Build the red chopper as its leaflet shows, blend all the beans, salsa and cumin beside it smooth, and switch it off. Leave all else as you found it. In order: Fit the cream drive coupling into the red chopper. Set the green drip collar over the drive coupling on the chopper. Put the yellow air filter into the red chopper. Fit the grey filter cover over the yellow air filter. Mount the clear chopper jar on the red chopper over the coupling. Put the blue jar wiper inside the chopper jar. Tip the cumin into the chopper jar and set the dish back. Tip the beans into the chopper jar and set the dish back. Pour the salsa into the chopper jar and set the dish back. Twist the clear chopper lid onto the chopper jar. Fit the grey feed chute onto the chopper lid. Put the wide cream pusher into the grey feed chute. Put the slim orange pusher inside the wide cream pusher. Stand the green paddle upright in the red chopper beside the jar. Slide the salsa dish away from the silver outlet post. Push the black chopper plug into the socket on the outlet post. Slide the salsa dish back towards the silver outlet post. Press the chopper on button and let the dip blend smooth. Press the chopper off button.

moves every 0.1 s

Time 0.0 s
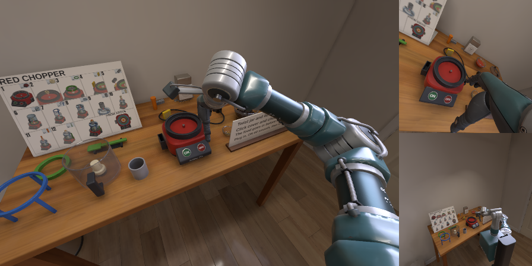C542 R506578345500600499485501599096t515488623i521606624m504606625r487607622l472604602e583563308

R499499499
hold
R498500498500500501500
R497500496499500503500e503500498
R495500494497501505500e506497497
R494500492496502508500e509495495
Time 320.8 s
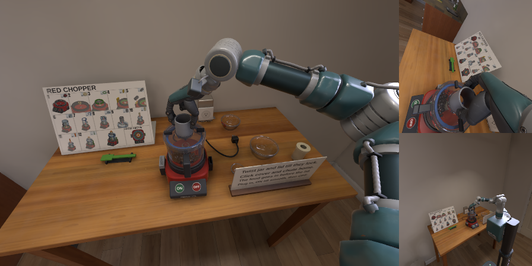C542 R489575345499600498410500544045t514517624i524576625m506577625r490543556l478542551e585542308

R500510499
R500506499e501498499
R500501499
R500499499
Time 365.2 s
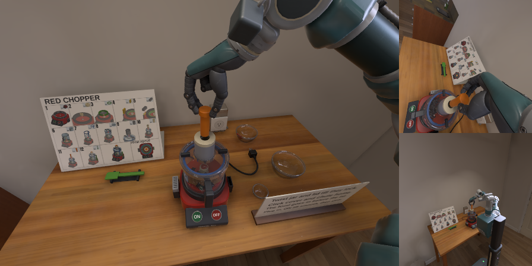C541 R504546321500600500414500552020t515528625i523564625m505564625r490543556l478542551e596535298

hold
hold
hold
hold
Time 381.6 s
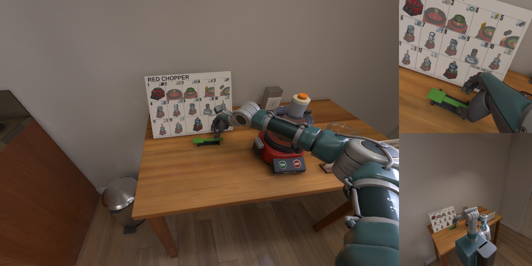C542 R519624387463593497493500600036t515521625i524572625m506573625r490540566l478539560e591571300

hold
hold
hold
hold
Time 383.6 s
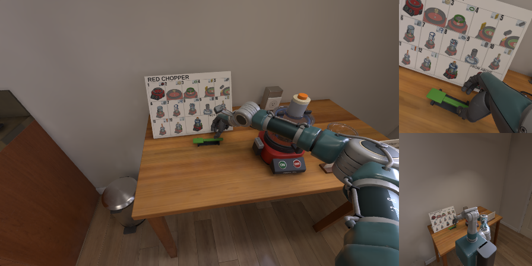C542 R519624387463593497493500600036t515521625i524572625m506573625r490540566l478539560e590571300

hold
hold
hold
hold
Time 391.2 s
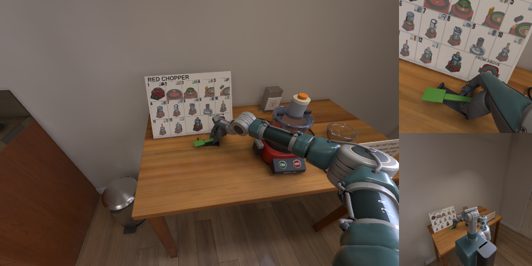C542 R518634386463593497492500600009t514533624i524555626m506560623r490542556l478542551e589575299

hold
hold
hold
hold
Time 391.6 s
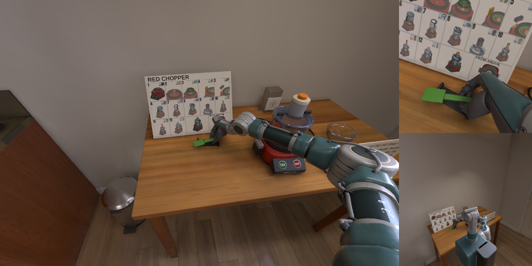C542 R518634386463593497492500600009t514533624i525555626m506560623r490542556l478542551e589575299

hold
hold
hold
hold
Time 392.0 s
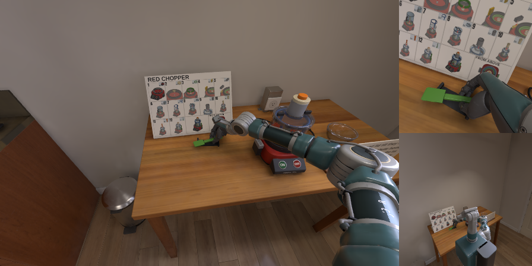C542 R518634386463593497492500600009t514533624i525555626m506560623r490542556l478542551e589575299

hold
Rt507517495i496486494r500501500
hold
hold
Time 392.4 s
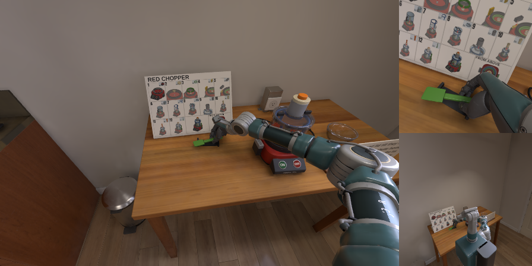C542 R518634386463593497492500600009t515533624i525555626m506560623r490543556l478542551e589575299

hold
hold
hold
hold
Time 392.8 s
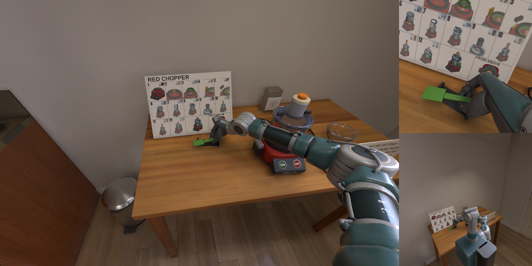C542 R518634386463593497492500600009t515533624i525555626m506560623r490543556l478542551e589575299

hold
hold
hold
hold
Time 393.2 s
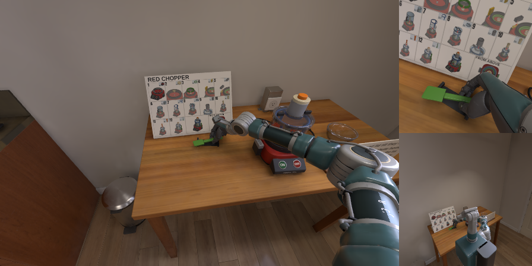C542 R518634386463593497492500600009t515533624i525555626m506560623r490543556l478542551e589575299

hold
hold
hold
hold
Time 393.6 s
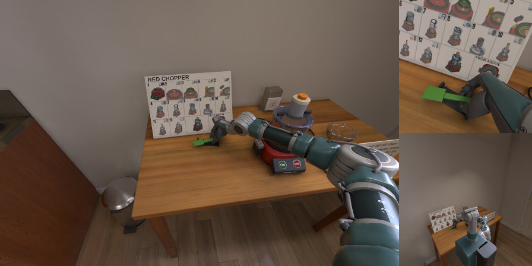C542 R518634386463593497492500600009t515533624i525555626m506560623r490543556l478542551e589575299

hold
hold
hold
Ri495485493
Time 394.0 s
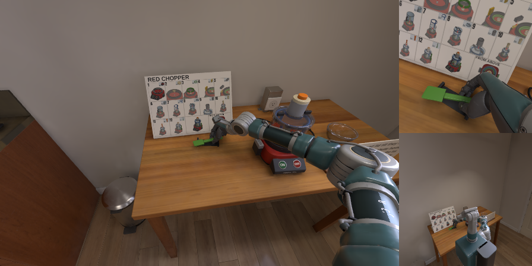C542 R518634386463593497492500600009t515533624i525555626m506560623r490543556l478542551e589575299

hold
hold
hold
Ri499485494m500499500
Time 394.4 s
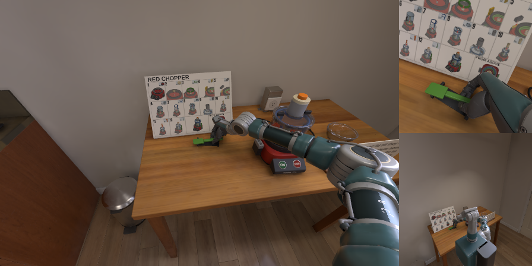C542 R518634386463593497492500600009t515533624i521556626m506558622r490543556l478542551e589575299

hold
hold
hold
hold
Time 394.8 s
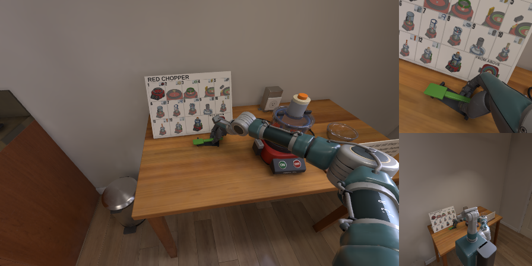C542 R518634386463593497492500600009t516533624i523556626m506559623r490543556l478542551e589575299

hold
hold
hold
hold
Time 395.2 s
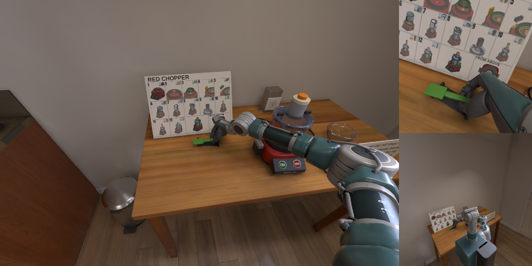C542 R518634386463593497492500600009t516533624i523556626m506559623r490543556l478542551e589575299

Rt504517494i497484493
hold
hold
hold
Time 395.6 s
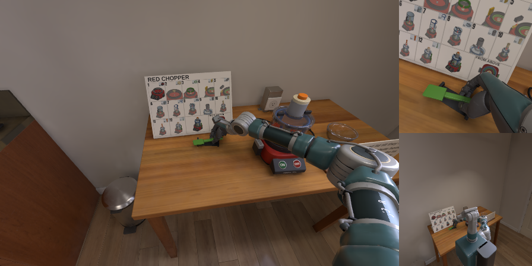C542 R518634386463593497492500600009t515533624i524555626m506559623r490543556l478542551e589575299

hold
hold
hold
hold
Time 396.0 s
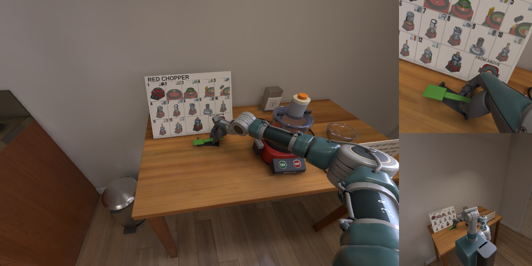C542 R518634386463593497492500600009t515533624i524555626m506559623r490543556l478542551e589575299

hold
hold
hold
hold
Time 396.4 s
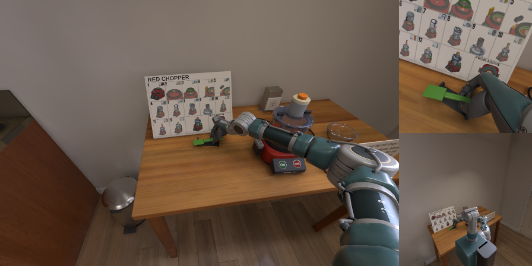C542 R518634386463593497492500600009t515533624i524555626m506559623r490543556l478542551e589575299

hold
hold
hold
hold
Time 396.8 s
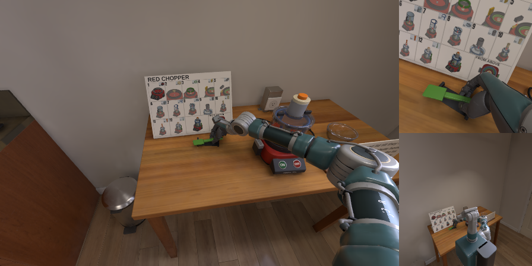C542 R518634386463593497492500600009t515533624i524555626m506559623r490543556l478542551e589575299

hold
hold
hold
hold
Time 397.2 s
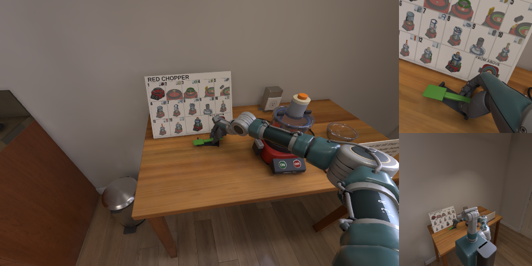C542 R518634386463593497492500600009t515533624i524555626m506559623r490543556l478542551e589575299

hold
hold
hold
hold
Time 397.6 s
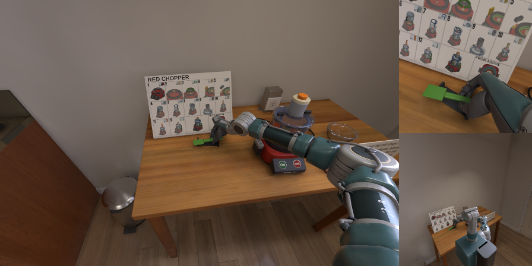C542 R518634386463593497492500600009t515533624i524555626m506559623r490543556l478542551e589575299

R499495498
R499491498
R499485499
R499481499
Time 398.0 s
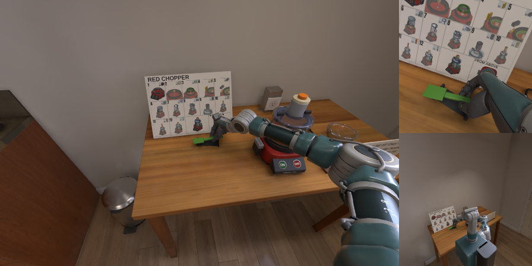C543 R518631386463593497492500600009t515533624i524555626m506560623r490543556l478542551e590574299

R499478499
R499477498
R499479499
R500482499e501491501
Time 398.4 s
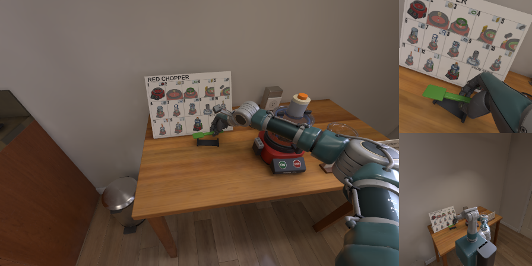C542 R517622386463593497492500600009t515533624i524555626m506560623r490543556l478542551e591571299

R499487499
R499491498
hold
hold
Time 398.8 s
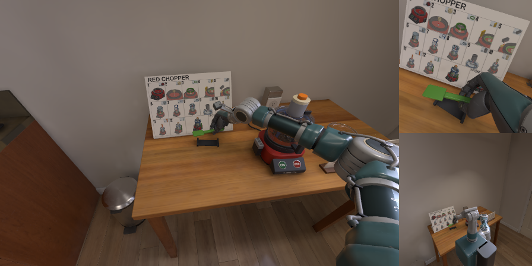C542 R518618387463593497492500600009t515533624i524555626m506560623r490543556l478542551e592568301

R499499499
hold
hold
hold
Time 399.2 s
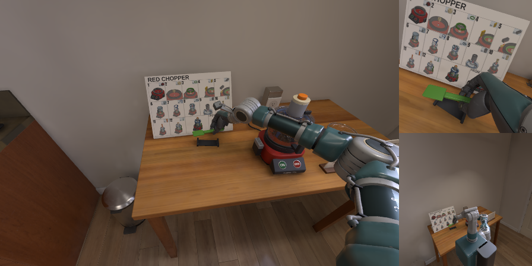C542 R518618387462593497492500600009t515533624i524555626m506560623r490543556l478542551e592568301

hold
hold
hold
hold
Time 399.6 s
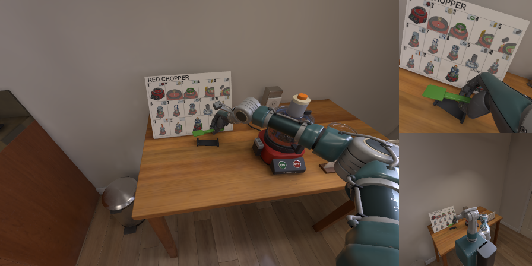C542 R518618387462593497492500600009t515533624i524555626m506560623r490543556l478542551e592568301

hold
Rt504516495i496483493
hold
hold
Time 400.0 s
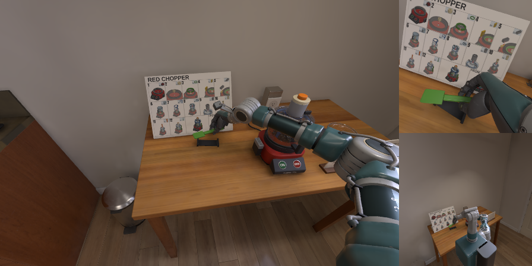C542 R518618387462593497492500600009t514533624i527553625m506560623r490543556l478542551e592568301

hold
Rt507517494
hold
hold
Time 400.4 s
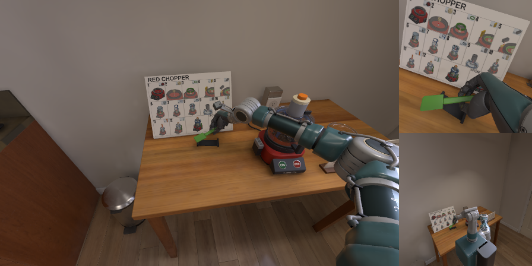C542 R518618387462593497492500600008t513533624i527552625m506560623r490543556l478542551e592568301

Rt509516495i493485493m500497499
hold
hold
hold
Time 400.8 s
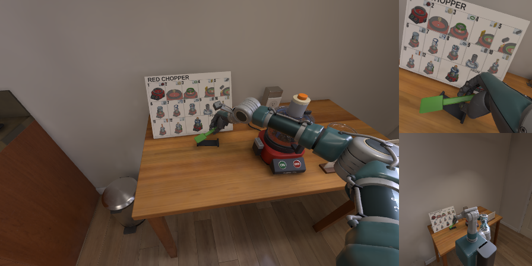C542 R518618387462593497492500600007t514533624i529552625m507560623r490543556l478542551e592568301

Rt510516494i491485492
hold
hold
hold
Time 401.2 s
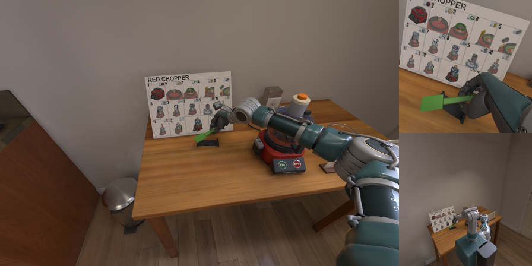C542 R518618387462593497492500600007t514533624i527553625m507559623r490543556l478542551e592568301

hold
hold
hold
hold
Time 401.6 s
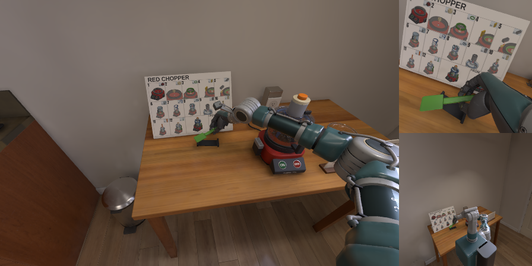C542 R518618387462593497492500600007t514533624i527553625m507559623r490543556l478542551e592568301

hold
hold
hold
hold
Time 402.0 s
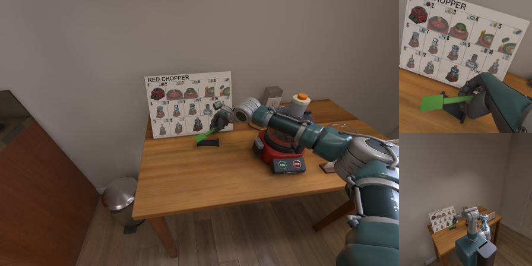C542 R518618387462593497492500600007t514533624i527553625m507559623r490543556l478542551e592568301

hold
hold
hold
Rt510517495i493485493
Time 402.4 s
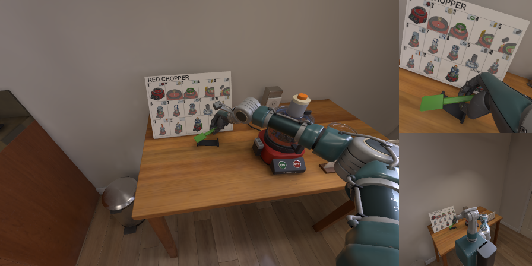C542 R518618387462593497492500600007t514533624i527553625m507559623r490543556l478542551e592568301

hold
hold
hold
Rt510516494m499496498
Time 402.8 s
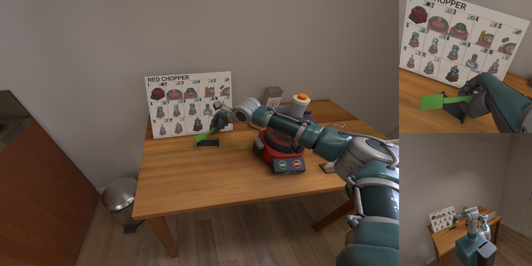C542 R518618387462593497492500600008t514534624i527553625m506560623r490543556l478542551e592568301

hold
hold
hold
hold
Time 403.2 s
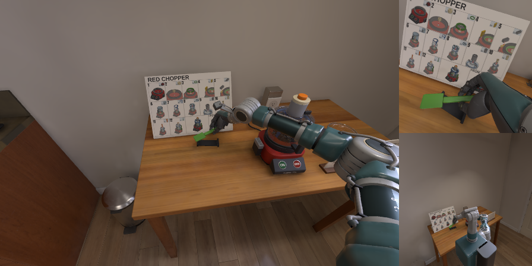C542 R518618387462593497492500600008t515533624i527553625m506559623r490543556l478542551e592568301

hold
hold
hold
hold
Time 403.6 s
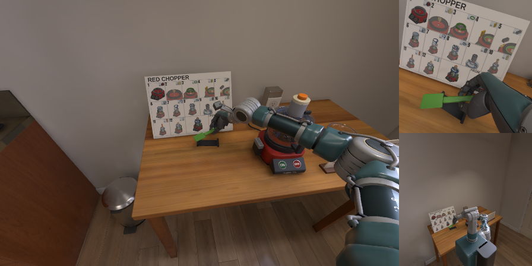C542 R518618387462593497492500600008t515533624i527553625m506559623r490543556l478542551e592568301

hold
hold
hold
hold
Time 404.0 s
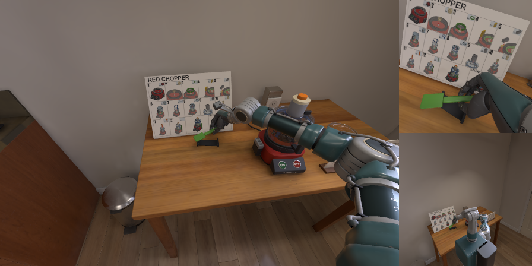C542 R518618387462593497492500600008t515533624i527553625m506559623r490543556l478542551e592568301

hold
hold
hold
hold
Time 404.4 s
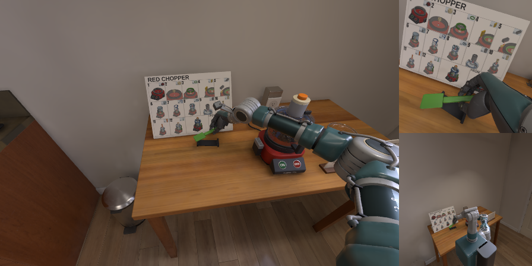C542 R518618387462593497492500600008t515533624i527553625m506559623r490543556l478542551e592568301

hold
hold
hold
hold
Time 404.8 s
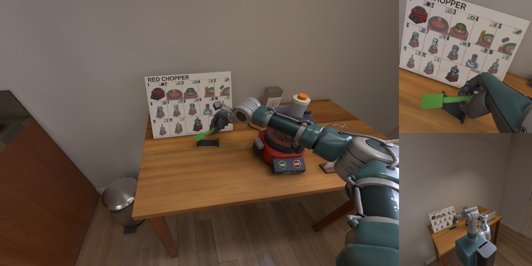C542 R518618387462593497492500600008t515533624i527553625m506559623r490543556l478542551e592568301

hold
hold
hold
hold
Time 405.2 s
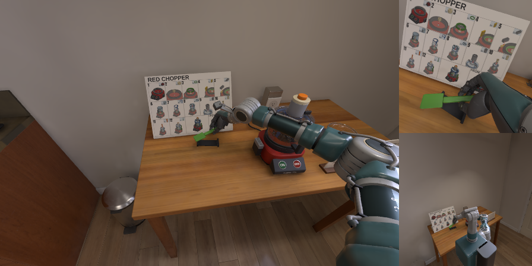C542 R518618387462593497492500600008t515533624i527553625m506559623r490543556l478542551e592568301

hold
hold
hold
hold
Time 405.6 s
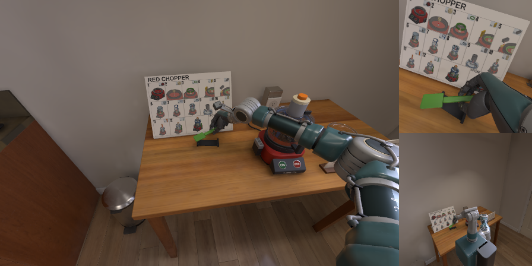C542 R518618387462593497492500600008t515533624i527553625m506559623r490543556l478542551e592568301

hold
hold
hold
hold
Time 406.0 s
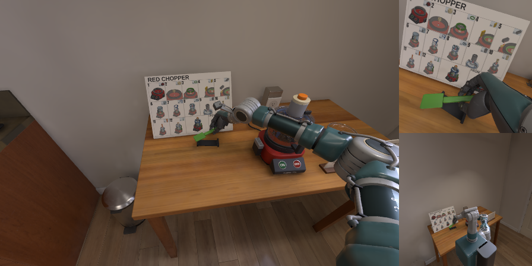C542 R518618387462593497492500600008t515533624i527553625m506559623r490543556l478542551e592568301

hold
hold
hold
hold
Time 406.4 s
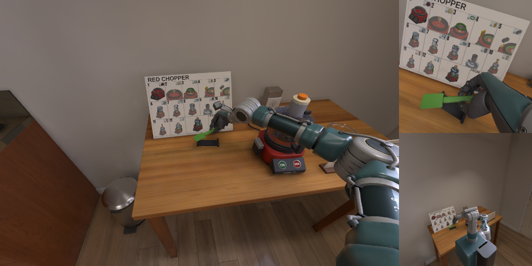C542 R518618387462593497492500600008t515533624i527553625m506559623r490543556l478542551e592568301

hold
R499501499499503500500
R500503499497506500500
R500507498495510501500
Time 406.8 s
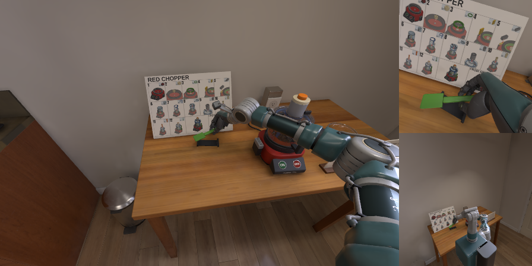C542 R518619388462592497498502600008t515533624i527553625m506559623r490543556l478542551e591568302

R500510498493514502500
R500512498492516502500
R501512499491517502500
R501513499491518502500
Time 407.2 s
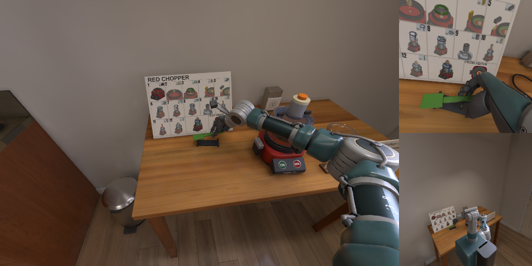C542 R519624387458591495520514597008t515533624i527553625m506559623r490543556l478542551e589570303

R501513499492517501500
R500513498494511501500
R499513498497505500500e496503502
R499514498e497502502
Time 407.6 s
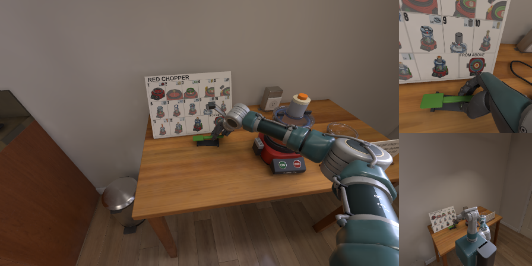C542 R519629387456590495532521592008t515533624i527553625m506559623r490543556l478542551e587572304

R500513499
R500508499
hold
hold
